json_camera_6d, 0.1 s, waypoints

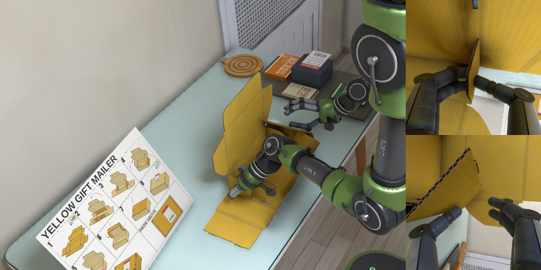R 280 -55 1517, -94 15 31, -33 -67 -66, 44, tips 0 -28 143, 12 33 146, -12 33 146. L 106 153 1454, -25 30 92, -62 68 -39, 0, tips 0 7 127, 12 -7 129, -12 -7 129. Base. Camera 1114, -14 -75 -65
{"right": {"position": [0.280, -0.055, 1.517], "rotation": [-0.109, 0.723, -0.682, -0.327, -0.675, -0.662], "gripper": 0.044, "thumb": [0.000, -0.028, 0.143], "index": [0.012, 0.033, 0.146], "middle": [-0.012, 0.033, 0.146]}, "left": {"position": [0.106, 0.153, 1.454], "rotation": [0.742, 0.671, -0.016, -0.621, 0.677, -0.394], "gripper": 0.000, "thumb": [0.000, 0.007, 0.127], "index": [0.012, -0.007, 0.129], "middle": [-0.012, -0.007, 0.129]}, "base": [0.000, 0.000, 0.000]}

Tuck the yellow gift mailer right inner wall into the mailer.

{"right": {"position": [0.285, -0.040, 1.522], "rotation": [-0.185, 0.774, -0.605, -0.249, -0.633, -0.733], "gripper": 0.075, "thumb": [0.000, -0.050, 0.145], "index": [0.012, 0.045, 0.147], "middle": [-0.012, 0.045, 0.147]}, "left": {"position": [0.108, 0.159, 1.459], "rotation": [0.744, 0.668, -0.027, -0.622, 0.676, -0.394], "gripper": 0.000, "thumb": [0.000, -0.005, 0.120], "index": [0.012, 0.009, 0.116], "middle": [-0.012, 0.004, 0.124]}, "base": [0.000, 0.000, 0.000]}
